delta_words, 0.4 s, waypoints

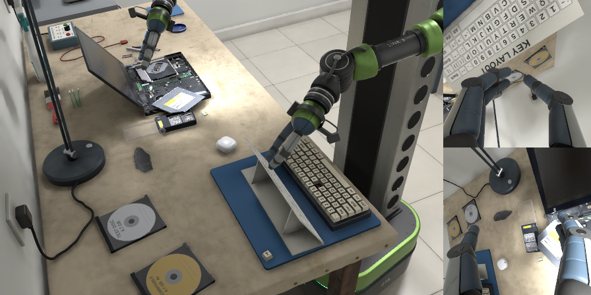R -264 601 1117, -42 83 -38, -18 33 93, 126, tips 0 -75 146, 12 74 147, -12 74 147. L 69 652 722, -60 76 -24, -14 -40 -91, 20, tips 0 19 145, 12 -18 146, -12 -18 147. Base. Camera 824, -5 64 76, 100 7 0

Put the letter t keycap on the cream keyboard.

R left 1 down 1 L left 49 down 25 near 77 tipaway 2 cw 6 tipright 18 open 1t500501500i500500500m500500500 B500500500
